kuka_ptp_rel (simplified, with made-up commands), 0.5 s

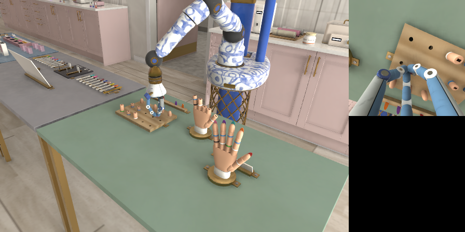R joints 10 56 -29 92 45 44 57, 516 -236 46, 7 8 -99, -48 -87 -10, 1, tips 0 -5 146, 8 5 147, -9 5 146. Torso joints 593. Base. Camera 1475 207 622, -82 -31 -49, -36 93 2

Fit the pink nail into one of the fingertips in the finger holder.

PTP_REL {A1 14.68, A2 -2.46, A3 12.19, A4 3.16, A5 14.73, A6 -1.42, A7 -14.70}
GRIP(0.0)
